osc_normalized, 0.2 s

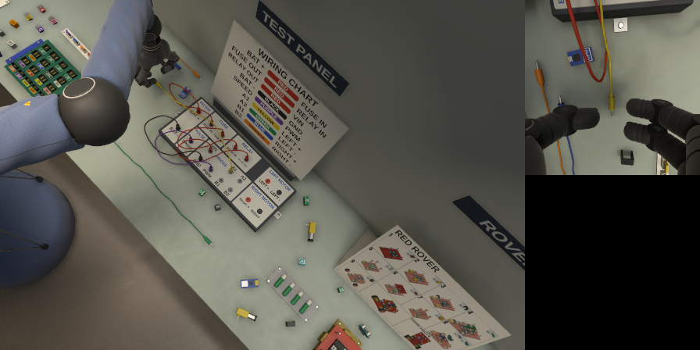R 847 -51 91, 1 2 -100, -100 -9 -1, 28, tips 0 -26 159, 15 25 160, -15 25 160. Base. Camera 619 -747 1277, 28 17 -94, 83 -53 15

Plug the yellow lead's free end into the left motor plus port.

[-0.003, 0.047, -0.178, -0.024, 0.015, 0.086, 0.63, 0.000, 0.000, 0.000, 0.000, 0.000, 0.000, 0.000, 0.000, 0.000, 0.000, 0.000, 0.002]
